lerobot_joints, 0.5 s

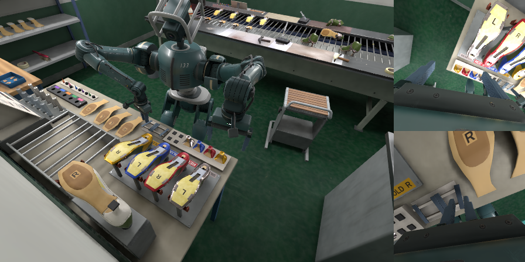R joints 117 33 -124 134 94 -62 118, 302 -118 853, 0 0 -100, -42 -91 0, 21. L joints 133 38 -128 52 121 -103 6, 535 393 1127, 0 0 -100, 0 -100 0, 110. Torso joints 317. Base. Camera 969 433 1620, -65 -22 -72, -35 94 3
{"right_j1.pos": 116.6, "right_j2.pos": 32.5, "right_j3.pos": -124.1, "right_j4.pos": 133.6, "right_j5.pos": 94.0, "right_j6.pos": -61.6, "right_j7.pos": 118.4, "right_grip.pos": 19, "left_j1.pos": 132.6, "left_j2.pos": 38.1, "left_j3.pos": -127.8, "left_j4.pos": 51.9, "left_j5.pos": 120.6, "left_j6.pos": -103.5, "left_j7.pos": 6.4, "left_grip.pos": 100, "t1.pos": 317.3, "forward.pos": 0.0, "left.pos": 0.0, "turn_left.pos": 0.0}

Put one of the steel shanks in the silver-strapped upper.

{"right_j1.pos": 113.1, "right_j2.pos": 30.8, "right_j3.pos": -126.6, "right_j4.pos": 132.9, "right_j5.pos": 88.6, "right_j6.pos": -59.3, "right_j7.pos": 121.1, "right_grip.pos": 19, "left_j1.pos": 132.6, "left_j2.pos": 38.2, "left_j3.pos": -127.8, "left_j4.pos": 51.9, "left_j5.pos": 120.6, "left_j6.pos": -103.4, "left_j7.pos": 6.4, "left_grip.pos": 100, "t1.pos": 317.3, "forward.pos": 0.0, "left.pos": 0.0, "turn_left.pos": 0.0}
